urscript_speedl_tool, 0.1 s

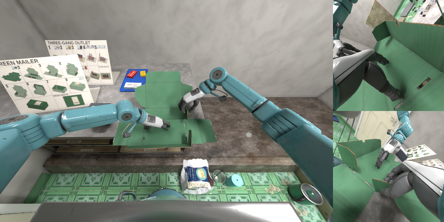R 111 460 385, -8 100 -4, -99 -8 -11, 20, tips 15 29 124, 21 65 125, 4 64 125. L -52 526 314, 2 97 26, -100 3 0, 96, tips 16 11 122, 21 -100 126, 4 -107 126. Base. Head 0 50. Camera 1391, 0 77 64, 100 0 0

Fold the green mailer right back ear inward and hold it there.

speedl(in_tool([0.072, -0.005, 0.090, 0.00, 0.00, 0.00]), a=5) # right
rq_move(223) # right
set_thumb([0.001, 0.017, 0.000]) # right
set_index([0.000, 0.000, 0.000]) # right
set_middle([-0.003, -0.011, 0.000]) # right
speedl(in_tool([0.000, 0.000, 0.000, 0.00, 0.00, 0.00]), a=5) # left
rq_move(31) # left
set_thumb([0.000, 0.000, 0.000]) # left
set_index([0.007, 0.001, 0.010]) # left
set_middle([0.000, 0.000, 0.000]) # left
set_base([0.000, 0.000, 0.00])
set_head([0.00, 0.00])
